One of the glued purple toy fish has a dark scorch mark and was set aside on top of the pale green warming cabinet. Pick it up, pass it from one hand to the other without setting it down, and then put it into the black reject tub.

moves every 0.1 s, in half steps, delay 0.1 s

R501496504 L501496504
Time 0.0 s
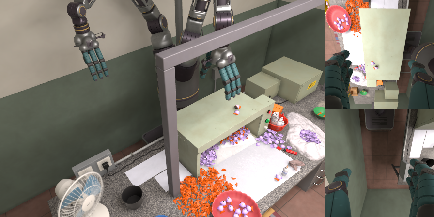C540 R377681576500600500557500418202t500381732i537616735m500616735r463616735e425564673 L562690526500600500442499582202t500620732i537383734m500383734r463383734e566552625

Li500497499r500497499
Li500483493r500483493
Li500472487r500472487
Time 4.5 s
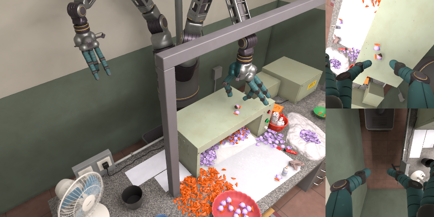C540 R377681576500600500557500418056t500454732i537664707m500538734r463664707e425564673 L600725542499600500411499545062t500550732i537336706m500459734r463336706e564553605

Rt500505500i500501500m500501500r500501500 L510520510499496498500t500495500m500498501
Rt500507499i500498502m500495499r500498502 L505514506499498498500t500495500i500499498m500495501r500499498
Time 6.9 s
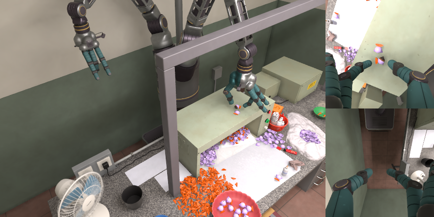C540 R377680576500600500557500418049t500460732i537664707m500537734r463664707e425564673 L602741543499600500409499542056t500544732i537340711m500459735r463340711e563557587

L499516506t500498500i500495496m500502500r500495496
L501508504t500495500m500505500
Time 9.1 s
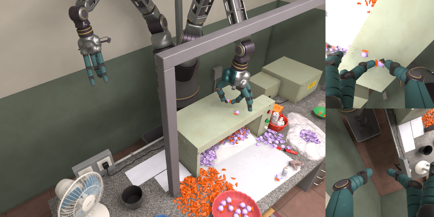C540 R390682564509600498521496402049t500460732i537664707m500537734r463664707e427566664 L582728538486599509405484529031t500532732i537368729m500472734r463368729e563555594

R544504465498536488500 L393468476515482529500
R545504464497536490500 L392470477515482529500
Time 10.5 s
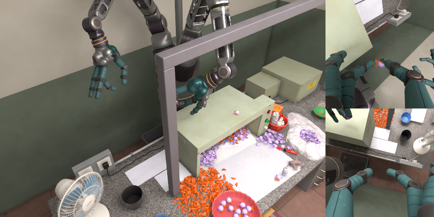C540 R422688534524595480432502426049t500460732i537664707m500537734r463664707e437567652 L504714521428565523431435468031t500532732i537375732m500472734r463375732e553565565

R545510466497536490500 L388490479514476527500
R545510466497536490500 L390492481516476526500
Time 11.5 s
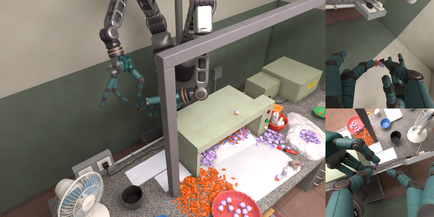C540 R441697516523591465404514475049t500460732i537664707m500537734r463664707e449568644 L454713511404529508474430434031t500532732i537375732m500472734r463375732e539581542

R506508498499506498500 L478500502502494506500
R504502502
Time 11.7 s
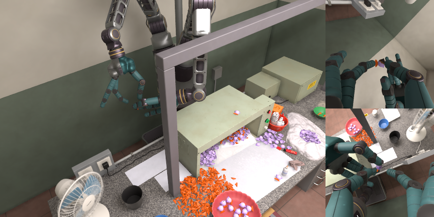C540 R442699515522591464403515479049t500460732i537664707m500537734r463664707e450568643 L450713511404526505478430432031t500532732i537375732m500472734r463375732e538583540

L497498503501498502500
L501496504
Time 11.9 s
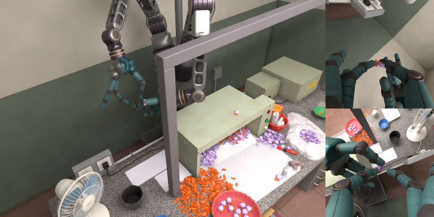C540 R442699515522590464403515479049t500460732i537664707m500537734r463664707e450568643 L450713511403525505478430432031t500532732i537375732m500472734r463375732e538584539

hold
R501498502
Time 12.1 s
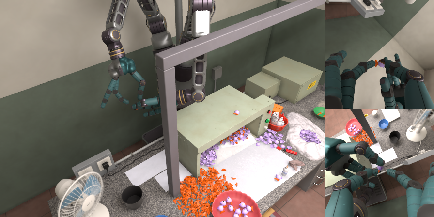C540 R442699515522590464403515479049t500460732i537664707m500537734r463664707e450568643 L450713511403525504479431431031t500532732i537375732m500472734r463375732e538584538

R500510497
R502524493
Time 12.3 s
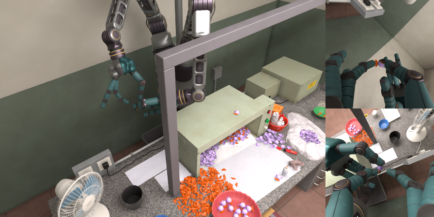C540 R442699515522590463403515479049t500460732i537664707m500537734r463664707e450568643 L450713511403525504479431431031t500532732i537375732m500472734r463375732e538584539

R504534489
R507538487
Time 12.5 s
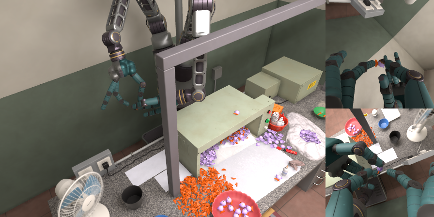C540 R442703514522590464403515479049t500460732i537664707m500537734r463664707e450570641 L450713511403525504479431431031t500532732i537375732m500472734r463375732e538584539

R507530489
R506520495t500503500m500499500
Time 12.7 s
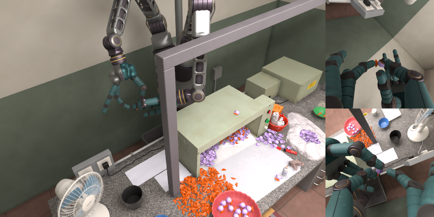C540 R443707512522591464403516479049t500460732i537664707m500537734r463664707e449572638 L450713511403525504479431431031t500532732i537375732m500472734r463375732e538584539

R503508500497502500500t500505500m500496500
R501502502t500505500
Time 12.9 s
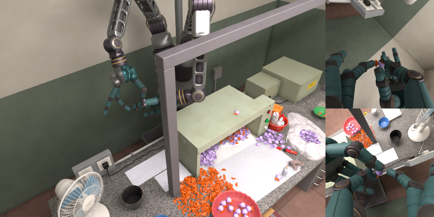C540 R444709511522591464403516479048t500461732i537664707m500537734r463664707e449573636 L450713511403525504479431431031t500532732i537375732m500472734r463375732e538584539

Rt500505500m500496500
Rt500505500m500496500
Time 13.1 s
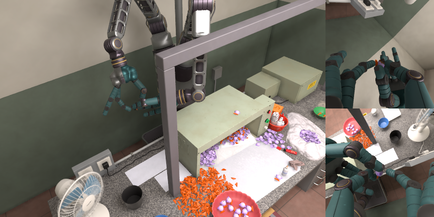C540 R443710511522590463403516480041t500464732i537664707m500534734r463664707e449573636 L450713511403525504479431431031t500532732i537375732m500472734r463375732e538584539

Rt500505500m500496500
Rt500505500m500496500
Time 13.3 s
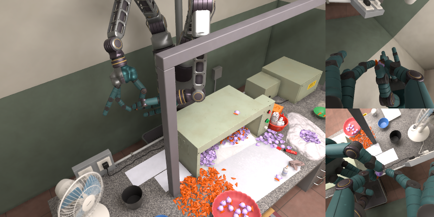C540 R443710511522590463403516480036t500467732i537664707m500532734r463664707e449573636 L450713511403525504479431431031t500532732i537375732m500472734r463375732e538584539

R501496504t500505500m500496500
Rt500501500m500496500
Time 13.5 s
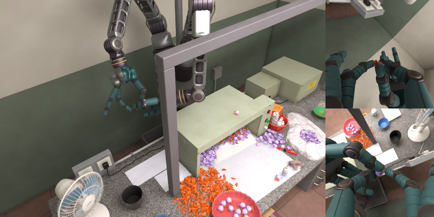C540 R444710511522590463403516480031t500470732i537664707m500529734r463664707e449573636 L450713511403525504479431431031t500532732i537375732m500472734r463375732e538584539

Rt500499500m500496501
Rt500499500m500496501
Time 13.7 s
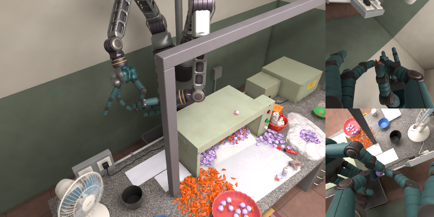C540 R444710511522590463403516480028t500470732i537664707m500527734r463664707e449573636 L450713511403525504479431431031t500532732i537375732m500472734r463375732e538584539

Rm500495500
Rt500504499i500499501m500497498r500499501
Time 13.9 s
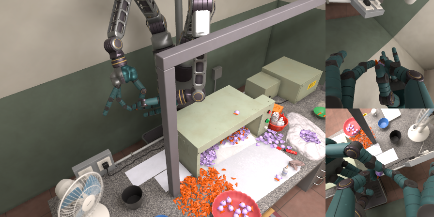C540 R443710511522590463403516480028t500469732i537664707m500525735r463664707e449573636 L450713511403525504479431431031t500532732i537375732m500472734r463375732e538584539

Rt500509497i500494505m500491496r500494505
Rt500513496i500490508m500484494r500490508 Lt500493498m500509498
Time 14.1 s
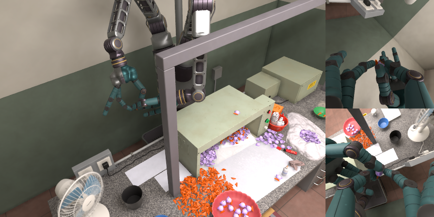C540 R443710511522590463403516480026t500470732i537664707m500525734r463664707e449573636 L450713511403525504479431431031t500532732i537375732m500472734r463375732e538584539

Rt500513495i500490508m500483493r500490508 Lt500499500m500501500
Rt500512496i500490508m500482493r500490508 Lt500501500m500499500
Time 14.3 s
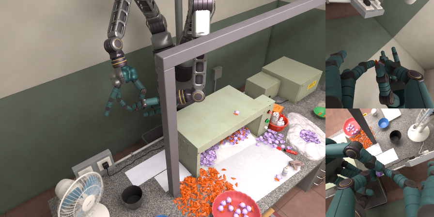C540 R444710511522590463403516480024t500472732i537657713m500524734r463657713e449573636 L450713511403525504479431431032t500532732i537375732m500472734r463375732e538584539

Ri500490507r500490507 Lt500502500m500499500
Ri500489507r500489507 Lt500502499m500498499
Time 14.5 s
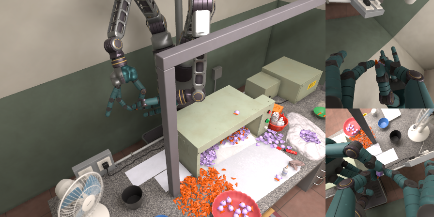C540 R443710511522590463403516480024t500472731i537651717m500524734r463651717e449573636 L450713511403525504479431431034t500533732i537375732m500470735r463375732e538584539

Ri500489507r500489507 Lt500503500
Ri500489507r500489507 Lt500504500m500497500
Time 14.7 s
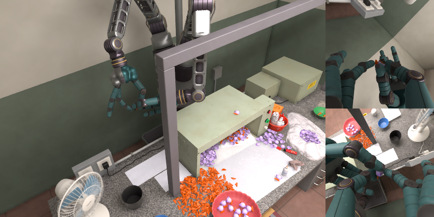C540 R444710511522590463403516480024t500472731i537644722m500524734r463644722e449573636 L450713511403525504479431431036t500534732i537375732m500470734r463375732e538584539

Ri500489506r500489506 Lt500502500i500493497m500497500r500493497
Ri500489506r500489506 Li500479489r500479489
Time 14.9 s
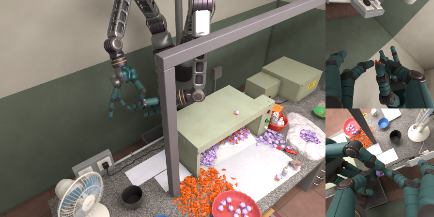C540 R444710511522590463403516480024t500472731i537637726m500524734r463637726e449573636 L450713511403525504479431431040t500536732i537375732m500468734r463375732e538584539

Li500478487m500498500r500478487
Ri500492503r500493503 L507494502t500505500i500479486m500494501r500479486
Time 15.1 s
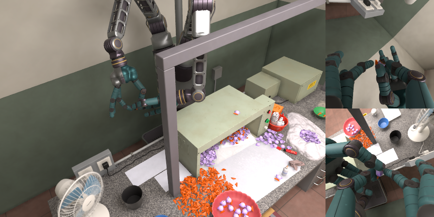C540 R444710511522590463403516480024t500472731i537631730m500524734r463630730e449573636 L450713511403525504479431431042t500537732i537361725m500467734r463361725e538584539

L517492502t500509500i500482487m500490501r500482487
R500496503498500501500 L531488501
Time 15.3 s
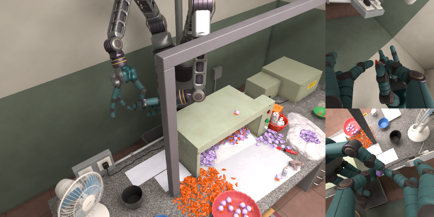C540 R443710511522590463403516480024t500472731i537625732m500524734r463626731e449573636 L451713511403525504479431431047t500539732i537349717m500464734r463349717e538584539

R496492501496502501500 L542486502i500490493m500495500r500490493
R495500494491504502500 L555482502
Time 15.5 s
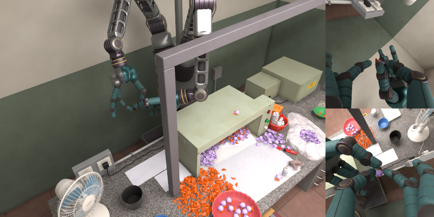C540 R443710511522590463403515480024t500472731i537624732m500524734r463625732e449573636 L454712511403525504479431431058t500544732i537341711m500458735r463341711e539583539

R493518482487508503500 L562480501i500497497r500497497
R497542467483510504500 L564480500i500499499r500499499
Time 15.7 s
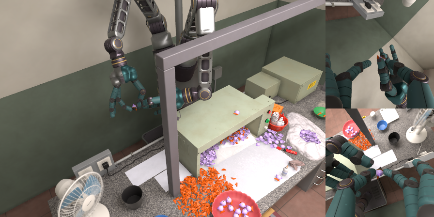C540 R443710509521589459403514481024t500472731i537624732m500524734r463625732e448573637 L460711511403525504479431431060t500545732i537337708m500457735r463337707e541582541

R498560456477512503500 L566482499i500499499
R497570448475512504500 L563482498
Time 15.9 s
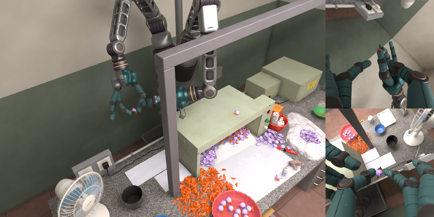C540 R442715505518587453402512484024t500472731i537624732m500524734r463625732e447574636 L466709510403525504479431431060t500546732i537336707m500457735r463336707e544581542

R497578446473514504500 L557482501
R499580442473514504500 L548484502
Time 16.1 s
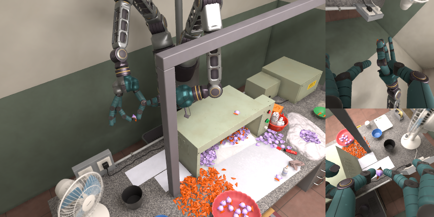C540 R441723499515583446401509487024t500472731i537624732m500524734r463625732e443578633 L473707510403525504479431431060t500546732i537336707m500457735r463336706e546580544

R498582443473514504500 L540486501
R500580439471514503500 L528488500
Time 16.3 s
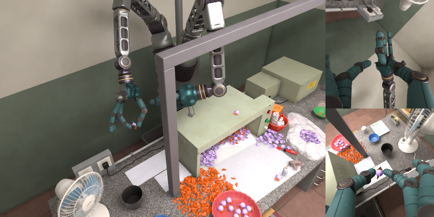C540 R441731492510579439401506491024t500472731i537624732m500524734r463625732e436585629 L478706510403525504479431431060t500546732i537336707m500457735r463336707e548579545

R500580439471514503500 L520492502
R498580437473512501500 L512494503
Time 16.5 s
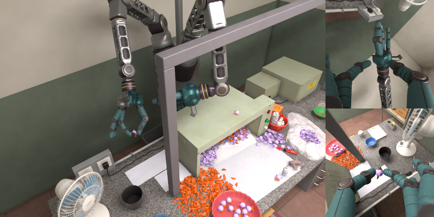C540 R441740486506573432400503495024t500472731i537624732m500524734r463625732e427594624 L480705509403525504479431431060t500546732i537336707m500457735r463336707e549579545

R500578436473512501500
R500578436472512500500
